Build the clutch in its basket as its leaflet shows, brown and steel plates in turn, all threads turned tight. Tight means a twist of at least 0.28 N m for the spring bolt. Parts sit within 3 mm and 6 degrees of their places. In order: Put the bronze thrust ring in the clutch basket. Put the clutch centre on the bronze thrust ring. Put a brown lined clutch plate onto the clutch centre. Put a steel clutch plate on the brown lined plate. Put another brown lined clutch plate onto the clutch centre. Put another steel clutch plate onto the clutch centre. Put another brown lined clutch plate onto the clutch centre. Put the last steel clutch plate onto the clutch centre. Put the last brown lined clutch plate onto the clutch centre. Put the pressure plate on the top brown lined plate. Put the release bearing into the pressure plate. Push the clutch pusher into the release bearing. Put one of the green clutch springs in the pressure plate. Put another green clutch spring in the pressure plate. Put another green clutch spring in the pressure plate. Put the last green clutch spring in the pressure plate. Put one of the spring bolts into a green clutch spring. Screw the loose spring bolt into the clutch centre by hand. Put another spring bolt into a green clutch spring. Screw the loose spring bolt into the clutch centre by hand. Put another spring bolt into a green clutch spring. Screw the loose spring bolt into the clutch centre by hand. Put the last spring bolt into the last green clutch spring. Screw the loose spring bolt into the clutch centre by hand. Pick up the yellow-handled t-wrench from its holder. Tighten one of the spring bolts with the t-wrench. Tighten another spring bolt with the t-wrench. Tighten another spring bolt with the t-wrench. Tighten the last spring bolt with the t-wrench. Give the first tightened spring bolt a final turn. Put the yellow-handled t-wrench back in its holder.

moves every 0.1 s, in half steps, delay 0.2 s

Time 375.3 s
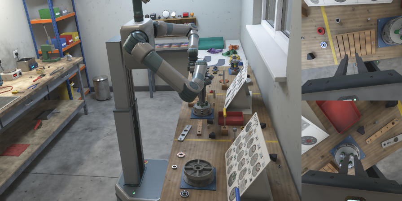C524 R569719706500600500415500447019e538663628 L565715776500600500480500402029e572622857

R528460408500470500500
R532460393500466500500
R534462387500464500500
R536460385500464500540
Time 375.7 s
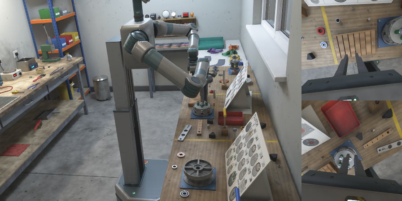C524 R572713697500600500421500439019e540652619 L565715776500600500480500402029e572622857

R534462387500464500540
R535462388500464500540
R534462387500464500540
R534462387500464500540
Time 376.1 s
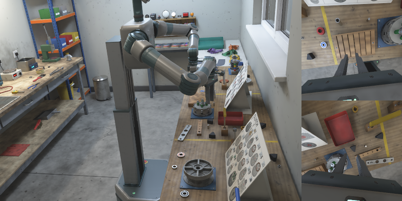C524 R578706678500600500436500423055e535642605 L565715776500600500480500402029e572622857

R534462387500464500524
R535462388499462498500
R535470391499462498500
R532480401499464498500
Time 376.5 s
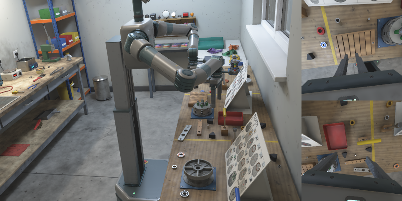C524 R585700658499600500455500411117e528633595 L565715776500600500480500402029e572622857

R521498426500472500500
R513512456500480500500
R503514480
hold
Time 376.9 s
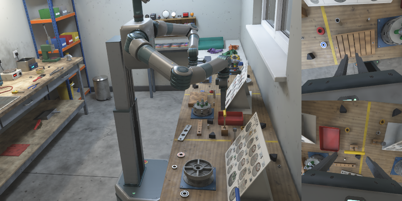C524 R591696641500600500475500403117e523628589 L565715776500600500480500402029e572622857

R497502500
hold
hold
R498498501
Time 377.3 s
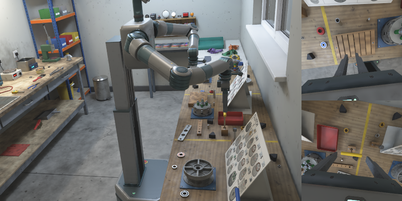C524 R592698638500600500479500402117e523628588 L565715776500600500480500402029e572622857

hold
hold
R500498503
hold
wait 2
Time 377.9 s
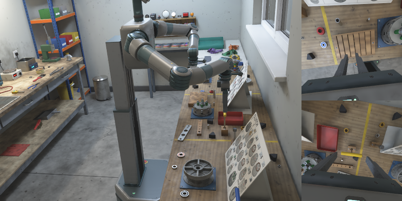C524 R592698638500600500479500402117e523628588 L565715776500600500480500402029e572622857

R497504500
R497512500
R496524501500498500500
R497532502
R498538501e502512506
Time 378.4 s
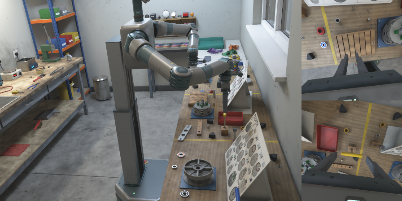C524 R592700638500600500479500402117e523628589 L565715776500600500480500402029e572622857

R498538501
R497532500
R498524501
R498512501
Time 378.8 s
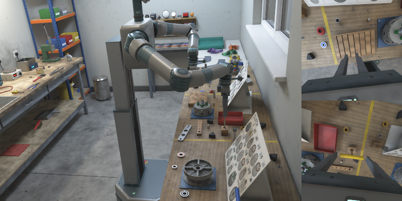C524 R592706639500600500480500402117e523630589 L565715776500600500480500402029e572621857

hold
hold
R497498500499500498471
hold
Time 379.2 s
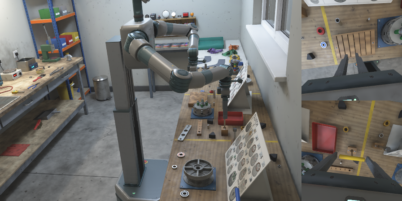C524 R592709639500600500480500402117e523632590 L565715776500600500480500402029e572621857

hold
R497500500500500500500
hold
hold
R498496501
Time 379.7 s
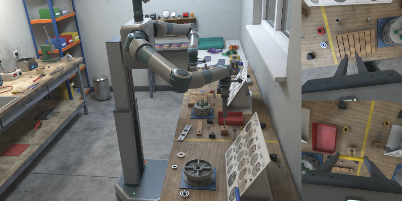C524 R592709639500600500480500402099e522632590 L565715776500600500480500402029e572621857

R498486501
R498470501
R498448501
R497434500
R497434500
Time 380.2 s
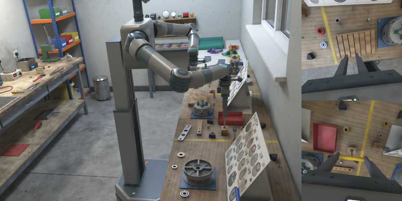C524 R592706639500600500480500402099e523631590 L565715776500600500480500402029e572622857

R497444500
R497466500
hold
hold
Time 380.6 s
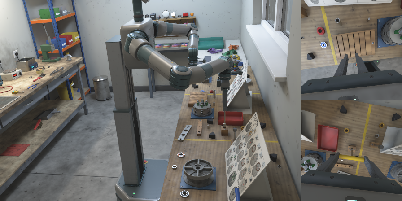C524 R592696639500600500480500402099e523627588 L565715776500600500480500402029e572621857

R498498501
hold
R498498504500498500500
R497494510500488500500
R496490518500472500500
R493484535500446500500
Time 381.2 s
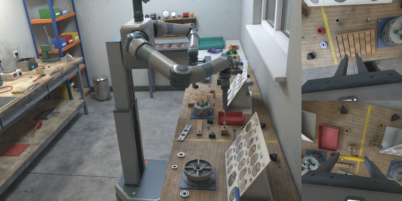C524 R592695639500600500480500402099e523626588 L565715776500600500480500402029e572621857

R487478551500420500500
R485472568500396500500
R482468577500380500500
R481468583501372502500e544478527
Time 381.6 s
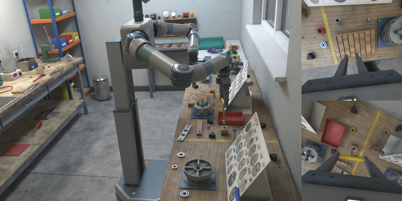C524 R591693644500600500507500400099e525625589 L565715776500600500480500402029e572621857

R481468583501370502500e545476529
R484466583501370502500e548476532
R483466582500370500500e549478536
R483466582500370500500e548480539
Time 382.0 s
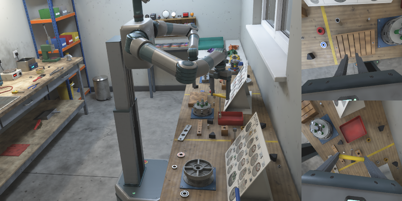C524 R588688657500600500573500432099e532622594 L565715776500600500480500402029e572622857

R481466583500368500500e549476541
R481468583501368502500
R481468583501370502500
R483466582500370500500
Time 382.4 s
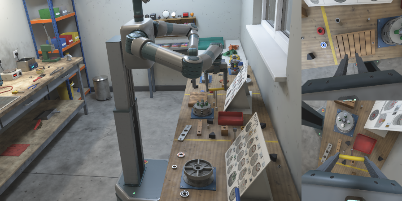C524 R585683672500600500600500504099e540618600 L565715776500600500480500402029e572621857

R483466582500370500500
R483466582500368500500
R481468583500370500500
R481468583500370500500
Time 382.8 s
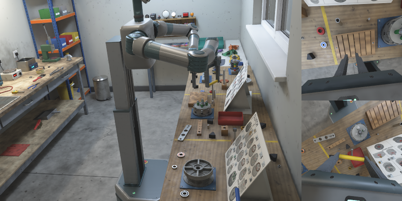C524 R583678686500600500567500574099e549614609 L565715776500600500480500402029e572622857

R483470582500370500500
R483478576500368500500
R485494568500370500500
R489516550500380500500
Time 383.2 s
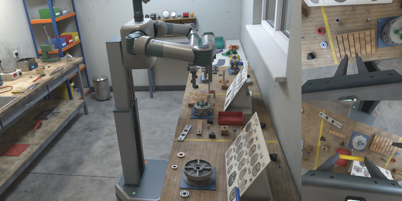C524 R580672701501600499494501600099e557610620 L565715776500600500480500402029e572622857

R492536533500392500500
R493542515500418500500
R495536506502444499500
R496522501502470499500
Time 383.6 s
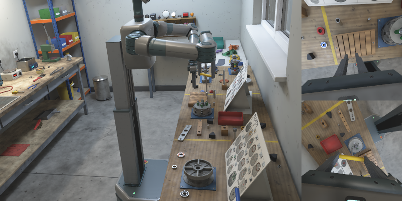C524 R578674711500600499428501570099e561610628 L565715777500600500480500402029e572622857

hold
hold
hold
hold
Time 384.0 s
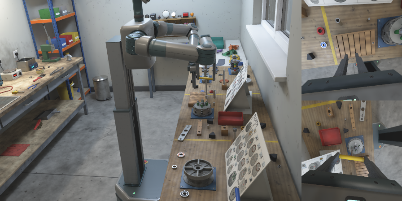C524 R578680712501600500413501549099e561613629 L565715776500600500480500402029e572622857

hold
hold
R496498495
hold
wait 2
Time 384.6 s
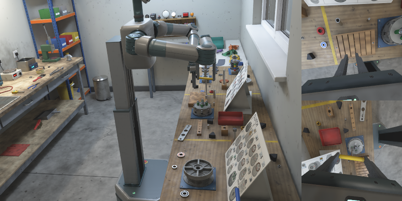C524 R578680712501600500413501549099e561613629 L565715776500600500480500402029e572622857

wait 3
R496496498
hold
hold
R496508498
R496518498
R496526498
R498524497
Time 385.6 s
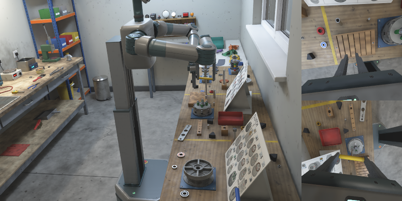C524 R577680712501600500413501549099e561613628 L565715776500600500480500402029e572622857

R498520497
R496516498
hold
R497504500
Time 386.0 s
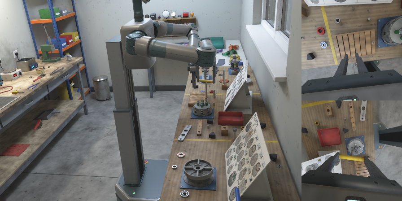C524 R577684711501600500413501549099e561616628 L565715776500600500480500402029e572622857

hold
hold
hold
R496496498500524500500
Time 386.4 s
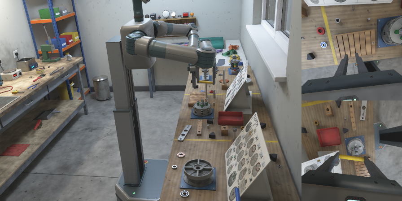C524 R577686711501600500413501549099e561617628 L565715776500600500480500402029e572622857

R496496498500552500500
R496496498500590500500
R496498498500616500500
R497498500500636500500
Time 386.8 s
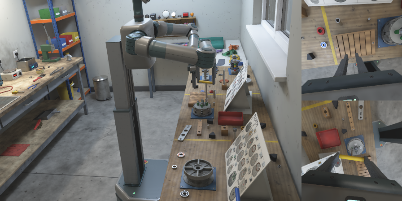C524 R577686711501600500420501559099e560617628 L565715776500600500480500402029e572622857

R496498498500642500500
R497498500500644500500
R496498498500644500500
R496498498500644500500
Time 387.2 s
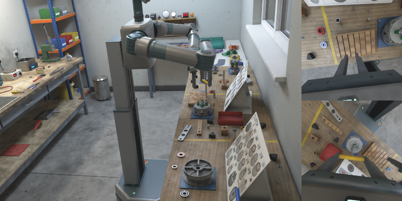C524 R577686712500600499492501600099e560622629 L565715776500600500480500402029e572622857

R498498497500644500500
R498498497500644500500
R499498498498646501500
R497498500498646501500
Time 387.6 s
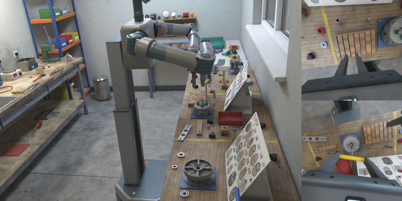C524 R577686712500600500562500578099e559626629 L565715776500600500480500402029e572622857

R497500500498646501500
R496500498500644500500
R496500498500644500500
R496500498500646500500
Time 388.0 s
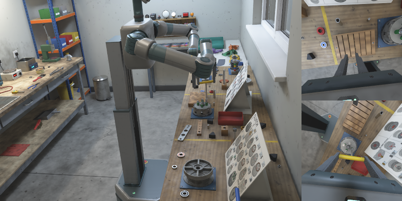C524 R578686712499600500600501492099e557633631 L565715776500600500480500402029e572622857

R496500498500646500500
R496500498500646500500
R498500497500646500500
R498500497500646500500
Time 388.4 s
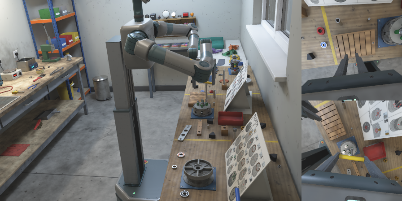C524 R578686712499600500567501426099e556637632 L565715776500600500480500402029e572622857

R496500498500642500500
R497500500500624500500e496510505
R497500500500600500500e507472490
R498500497500564500500
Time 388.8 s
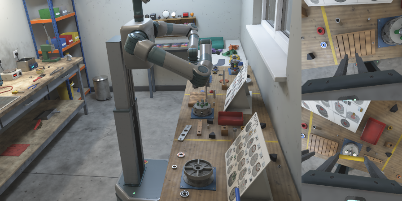C524 R578686711500600501488501401099e554644634 L565715776500600500480500402029e572622857

hold
R496500498
hold
hold
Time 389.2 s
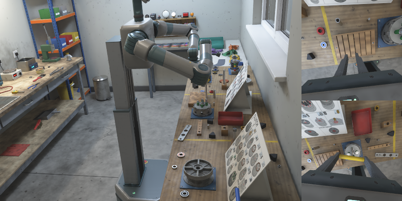C524 R578686711500600501446501416099e554640632 L565715776500600500480500402029e572622857

R497500500500494500500e508476494
R497498500500486500500e513456488
R496488498500482500500e518436484
R496474498500480500500e518434484
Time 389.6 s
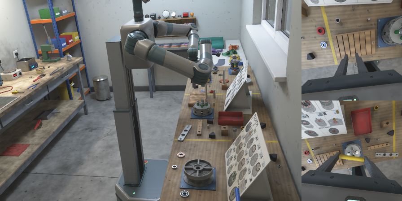C524 R578686712500600501447501415099e555640632 L565715776500600500480500402029e572622857

R496472498500472500500e515446489
R494478499500460500500e510464497
R490486500500452500500e505480496
R490490500500448500500e503486498
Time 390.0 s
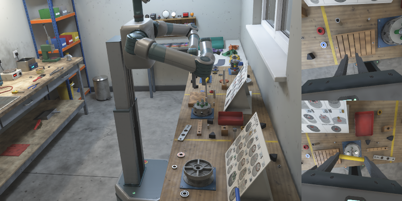C524 R577683711500600501459501409099e558629629 L565715776500600500480500402029e572622857

R490494500500446500500e503486498
R490494500500444500500
R490494500502444499500
R490494500502444499500
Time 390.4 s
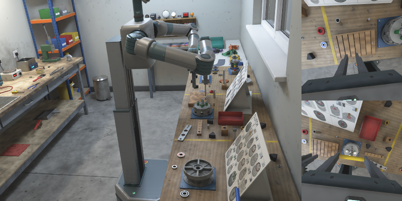C524 R576682712500600501490501401099e559626629 L565715776500600500480500402029e572622857

R490494500502444499500
R491494501499442498500
R491494501499442498500
R491494501500444500500
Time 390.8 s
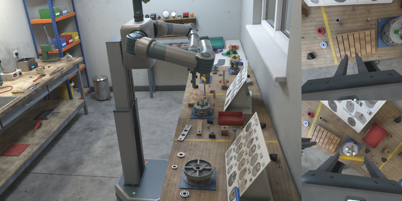C524 R575681712500600501524501403099e559624629 L565715776500600500480500402029e572622857

R490494500500444500500
R489494498500444500500
R489494498500444500500
R490494500500444500500
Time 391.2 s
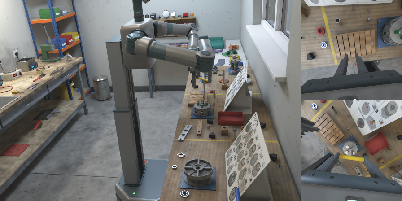C524 R574681712500600501556500417099e560622629 L565715776500600500480500402029e572622857

R490494500500444500500
R491496501502442499500
R490494500502444499500
R492494499500444500500
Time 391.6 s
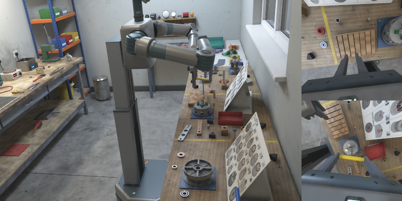C524 R573680712500600500581500441099e560620629 L565715776500600500480500402029e572622857

R492494499500444500500
R490494500500442500500
R490494500500442500500
R488494501500442500500
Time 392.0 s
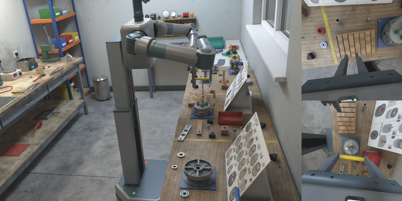C524 R572680713500600501596500472099e560618629 L565715776500600500480500402029e572622857

R488494501500438500500
R488494501500432500500
R488492501502420499500
R487492499502410499500
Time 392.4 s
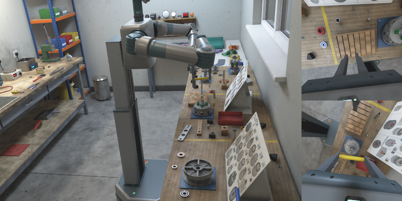C524 R570679713500600500600500508099e561617629 L565715776500600500480500402029e572622857

R486492501499396498500e504478499
R483492500499386498500e505474504
R482490503499378498500
R482490503500376500500
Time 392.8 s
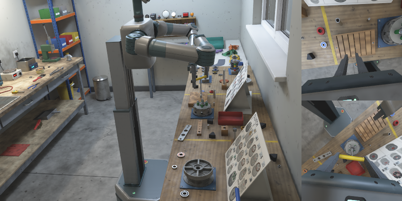C524 R568678713500600500580500560099e561614629 L565715776500600500480500402029e572622857

R481490501498374501500
R481492501498374501500
R481492501500374500500
R484492502500374500500
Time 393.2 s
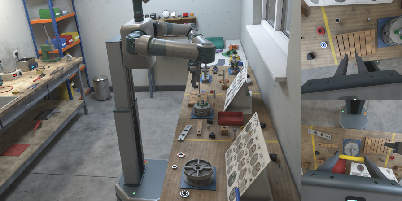C524 R566677714500600500517500598099e562610629 L565715776500600500480500402029e572621857

R486498501500376500500
R488504501499378498500
R492510499499386498500
R494514499499398498500
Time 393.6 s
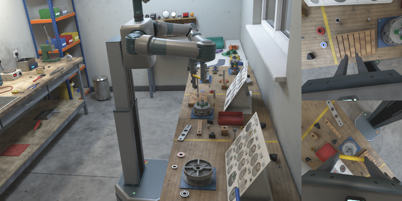C524 R563677715500600500445500584099e563608630 L565715776500600500480500402029e572621857

R497512500500422500500
R497508500500448500500
R499502498500472500500
hold
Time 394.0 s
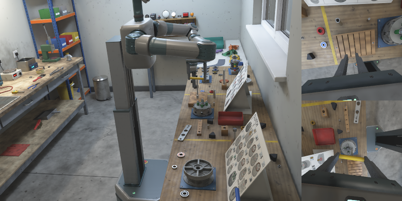C524 R563679715501600499408501540099e563608631 L565715776500600500480500402029e572621857

R496498498
R496498498
hold
hold
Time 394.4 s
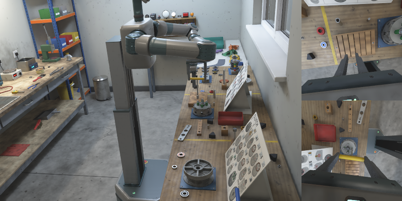C524 R563679715501600499405501532099e563607631 L565715776500600500480500402029e572621857

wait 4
R497508500
R497518502
R497526502
R498524501
R497520500
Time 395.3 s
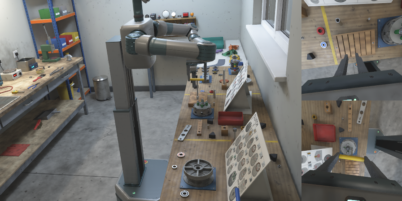C524 R563682715501600499405501532099e563609631 L565715776500600500480500402029e572621857

R496516498
hold
hold
hold
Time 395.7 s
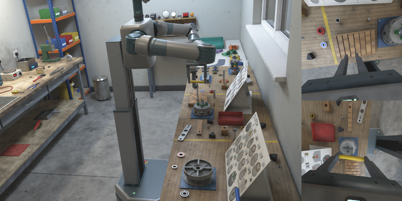C524 R563685715501600499405501532099e563612631 L565715776500600500480500402029e572621857

R497498500
hold
R497498500500504500500
R499498498500524500500e500500500
R499498498500550500500
R499498498500586500500
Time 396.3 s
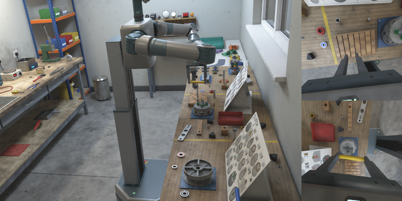C524 R563686715501600499406501533099e563612631 L565715776500600500480500402029e572621857

R498498497500614500500
R498498497502632499500
R498498497502638499500
R498498497500638500500
